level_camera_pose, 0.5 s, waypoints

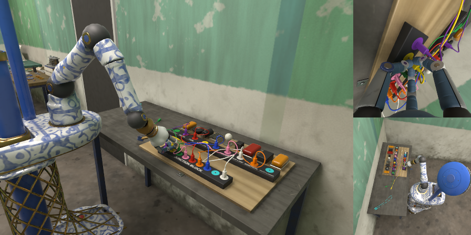R -21 497 900, 50 72 48, 50 -69 52, 4, tips 0 -6 144, 11 3 146, -11 5 146. Base. Camera 558, 0 37 93, 100 -1 0
R495624475550572548550431552004t500500500i500500500m500500500 B500500500

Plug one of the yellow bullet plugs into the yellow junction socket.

R495629476550572548550431552007t500511494i476490484m524488484
